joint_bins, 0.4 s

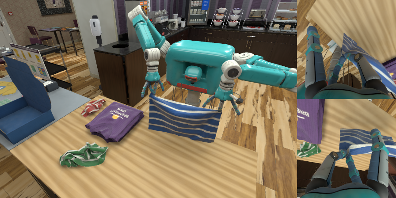R joints 139 47 -131 113 -49 42 171, 428 -136 1117, 15 11 -98, 38 91 16, 0, tips 0 -7 125, 75 0 122, 0 5 127, -75 0 122. L joints 79 64 -58 117 -81 98 75, 395 227 1105, 0 0 -100, 100 8 0, 0, tips 0 2 123, 85 0 118, 0 -11 123, -76 0 122. Torso joints 508. Base. Camera 1112 249 1590, -71 -44 -55, -51 86 -2

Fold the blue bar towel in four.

146 120 114 151 135 107 136 0 128 128 128 128 128 128 128 128 128 128 128 128 120 139 130 149 129 123 135 0 128 128 128 128 128 128 128 128 128 128 128 128 128 128 128 128
